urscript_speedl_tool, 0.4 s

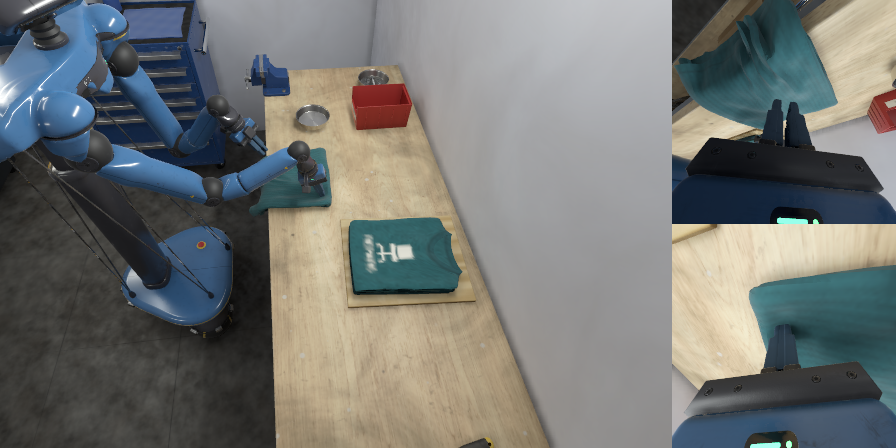R -26 1087 929, 33 94 4, -94 33 -10, 0. L -251 999 1055, 57 81 -7, 51 -28 81, 10. Base. Camera 1991, 2 81 58, 100 -3 0

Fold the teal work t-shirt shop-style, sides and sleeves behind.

speedl(in_tool([0.000, 0.000, 0.000, 0.00, 0.00, 0.00]), a=5) # right
rq_move(255) # right
speedl(in_tool([-0.054, 0.085, 0.058, 0.06, 0.16, 0.65]), a=5) # left
rq_move(228) # left
set_base([0.000, 0.000, 0.000])
